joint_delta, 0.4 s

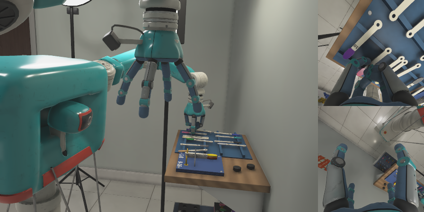R joints 117 56 -74 100 121 -99 -17, 405 -141 257, 0 0 -100, 0 100 0, 126, tips 0 -73 123, 72 0 123, 0 72 123, -72 0 123. L joints 70 101 -77 115 -82 72 34, 378 469 18, 0 0 -100, 100 8 0, 0, tips 0 -12 105, 10 0 123, 0 16 79, -10 0 123. Torso joints 341. Base. Camera 546 -604 355, -28 94 -21, 96 29 3

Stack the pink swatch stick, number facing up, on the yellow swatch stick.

L530514530501532553476500t500498498i495500498m500501501r504500498 B500500500
